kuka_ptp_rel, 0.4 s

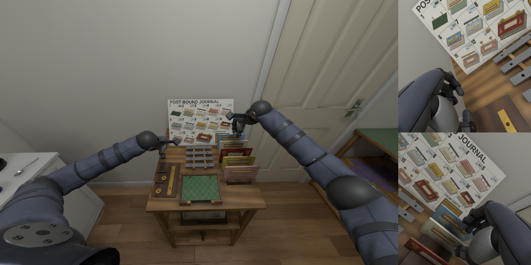R joints 73 10 -62 69 48 -71 25, 683 16 208, 3 1 -100, 90 44 4, 25, tips 16 28 124, 21 66 125, 4 68 125, -12 70 122, -28 72 109. L joints 27 60 -34 117 31 -79 61, 521 345 116, 5 1 -100, -94 -34 -5, 15, tips 17 -25 106, 17 -68 108, 6 -43 74, -10 -40 66, -21 -39 59. Torso joints 759. Base. Camera 131 27 631, 74 25 -63, 32 -95 0

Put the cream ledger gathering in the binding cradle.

R: PTP_REL {A1 0.53, A2 -3.68, A3 0.23, A4 -9.06, A5 1.11, A6 4.76, A7 -5.89}
R: GRIP(29.9)
R: SET_thumb({thumb_x -0.9, thumb_y -3.9, thumb_z 1.3})
R: SET_index({index_x 0.0, index_y 2.8, index_z 0.3})
R: SET_middle({middle_x 0.0, middle_y 0.9, middle_z 0.0})
L: PTP_REL {A1 0.03, A2 -0.02, A3 -0.01, A4 0.03, A5 -0.02, A6 -0.06, A7 0.01}
L: GRIP(15.6)
